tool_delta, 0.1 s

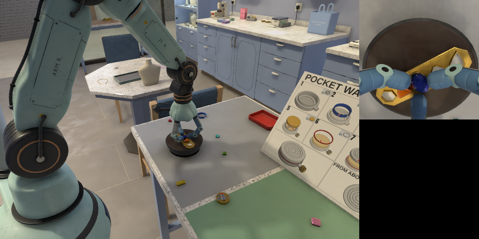R -8 487 686, -1 100 -1, 57 1 82, 21, tips 0 -19 132, 17 9 132, -16 9 132. Camera 534, -3 51 86, 100 5 0

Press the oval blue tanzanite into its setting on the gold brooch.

R501501495500500500491t500505501i496499501m504498501
